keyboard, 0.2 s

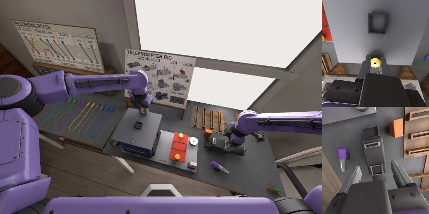R 356 616 250, -1 100 0, 25 1 97, 76. L -92 512 378, 0 100 0, -92 0 39, 24. Base. Head 0 52. Camera 1530, 0 78 62, 100 0 0

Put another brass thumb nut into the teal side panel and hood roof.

L> z13
